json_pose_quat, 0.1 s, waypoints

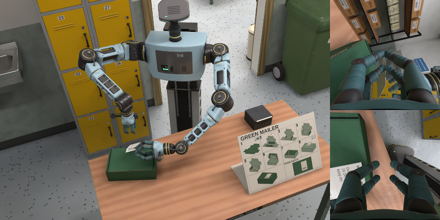R 404 -198 971, -14 -2 -99, -97 -18 14, 22, tips 19 -19 131, 19 19 131, -19 18 131, -19 -19 131. L 560 -117 978, 19 -98 -6, -23 -11 97, 0, tips 19 5 130, 19 -8 130, -19 -5 131, -19 8 130. Base. Camera 1618 351 2223, -73 -21 -65, -21 97 -8
{"right": {"position": [0.404, -0.198, 0.971], "rotation": [0.054, 0.766, -0.639, -0.045], "gripper": 0.022, "thumb": [0.019, -0.019, 0.131], "index": [0.019, 0.019, 0.131], "middle": [-0.019, 0.018, 0.131], "ring": [-0.019, -0.019, 0.131]}, "left": {"position": [0.560, -0.117, 0.978], "rotation": [0.668, 0.728, -0.019, 0.149], "gripper": 0.000, "thumb": [0.019, 0.005, 0.130], "index": [0.019, -0.008, 0.130], "middle": [-0.019, -0.005, 0.131], "ring": [-0.019, 0.008, 0.130]}, "base": [0.000, 0.000, 0.000]}

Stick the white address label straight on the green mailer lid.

{"right": {"position": [0.404, -0.197, 0.971], "rotation": [0.051, 0.764, -0.641, -0.045], "middle": [-0.019, 0.019, 0.131], "ring": [-0.019, -0.020, 0.131]}, "left": {"position": [0.570, -0.135, 0.966], "gripper": 0.001, "thumb": [0.019, 0.002, 0.129], "index": [0.019, -0.005, 0.128], "middle": [-0.019, 0.000, 0.129], "ring": [-0.019, 0.004, 0.129]}}
